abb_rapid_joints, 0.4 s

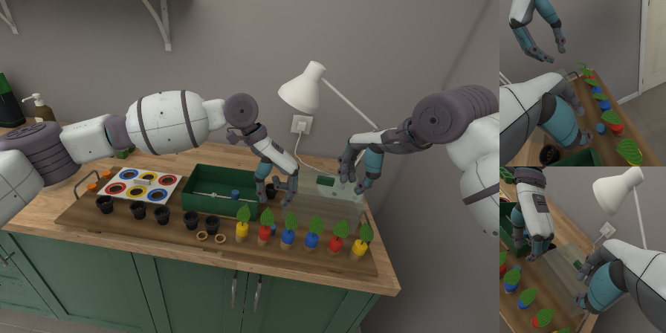R joints 116 77 -61 110 89 -77 14, 672 -414 1144, -1 0 -100, 94 34 -1, 25, tips 21 35 153, 34 81 154, 9 81 154. L joints 120 13 -78 85 107 -69 -17, 670 -229 1054, -15 0 -99, 0 100 0, 19, tips 21 -30 153, 23 -85 155, 9 -54 92. Torso joints 384. Base. Camera 172 -193 1488, 82 6 -56, 13 -99 8
T_ROB_R: MoveAbsJ [116.4,77.5,-61.5,110.4,89.3,-77.2,13.8], vmax, fine, tool0;
T_ROB_R: g_MoveTo 25.1;
T_ROB_R: Set_thumb [21.5,35.3,153.2];
T_ROB_R: Set_index [33.8,80.7,154.3];
T_ROB_R: Set_middle [9.0,81.0,154.3];
T_ROB_L: MoveAbsJ [119.8,13.3,-78.0,85.5,106.8,-68.6,-16.8], vmax, fine, tool0;
T_ROB_L: g_MoveTo 19.3;
T_ROB_L: Set_thumb [21.2,-30.2,153.0];
T_ROB_L: Set_index [22.8,-85.4,154.5];
T_ROB_L: Set_middle [8.8,-54.5,92.4];
Set_torso [383.9];
Set_base [0.0,0.0,0.0];

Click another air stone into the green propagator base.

T_ROB_R: MoveAbsJ [116.4,77.4,-61.5,110.3,89.3,-77.2,13.8], vmax, fine, tool0;
T_ROB_R: g_MoveTo 25.0;
T_ROB_R: Set_thumb [21.4,35.4,153.2];
T_ROB_R: Set_index [33.8,81.1,154.3];
T_ROB_R: Set_middle [9.0,81.1,154.3];
T_ROB_L: MoveAbsJ [118.9,13.6,-78.6,86.8,105.6,-67.4,-15.5], vmax, fine, tool0;
T_ROB_L: g_MoveTo 19.2;
T_ROB_L: Set_thumb [21.5,-31.0,153.0];
T_ROB_L: Set_index [22.7,-85.5,154.5];
T_ROB_L: Set_middle [8.7,-53.7,92.1];
Set_base [0.0,0.1,0.0];
